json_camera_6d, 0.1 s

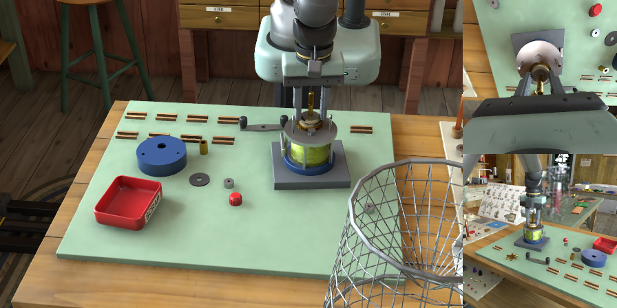R 153 -80 1309, 3 81 59, -100 3 1, 37. Base. Camera 855, -3 -80 -59
{"arm": {"position": [0.153, -0.080, 1.309], "rotation": [0.006, 0.591, -0.807, -1.000, 0.026, 0.012], "gripper": 0.037}, "base": [0.000, 0.000, 0.000]}

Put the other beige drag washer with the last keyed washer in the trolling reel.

{"arm": {"position": [0.153, -0.077, 1.311], "rotation": [0.006, 0.590, -0.807, -1.000, 0.027, 0.012], "gripper": 0.031}, "base": [0.000, 0.000, 0.000]}
